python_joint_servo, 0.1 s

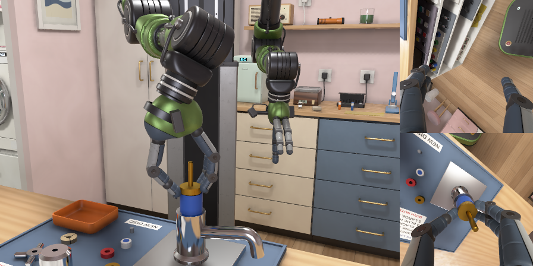R joints -23 43 47 -28 -93 -83, 665 2 148, -5 20 -98, -26 94 20, 27, tips 0 -22 145, 12 22 147, -12 22 147. L joints 0 -39 129 0 -104 0, 254 220 84, 44 0 -90, -90 0 -44, 126, tips 0 75 145, 12 -74 147, -12 -74 147. Torso joints 779. Base. Camera 1268 41 375, -97 -3 -22, -3 100 0
right.servo_j([-0.403, 0.749, 0.814, -0.490, -1.622, -1.442])
right.gripper.move(0.027)
right.move_thumb(0.000, -0.022, 0.145)
right.move_index(0.012, 0.022, 0.147)
right.move_middle(-0.012, 0.022, 0.147)
left.servo_j([-0.006, -0.676, 2.244, 0.003, -1.809, 0.006])
left.gripper.move(0.126)
left.move_thumb(0.000, 0.075, 0.145)
left.move_index(0.012, -0.074, 0.147)
left.move_middle(-0.012, -0.074, 0.147)
torso.move(0.779)
base.move(0.000, 0.000, 0.000)

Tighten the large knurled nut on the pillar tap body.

right.servo_j([-0.393, 0.827, 0.669, -0.358, -1.840, -0.833])
right.gripper.move(0.012)
right.move_thumb(0.000, -0.007, 0.140)
right.move_index(0.012, 0.010, 0.143)
right.move_middle(-0.012, 0.011, 0.144)
left.servo_j([-0.004, -0.675, 2.243, 0.003, -1.810, 0.004])
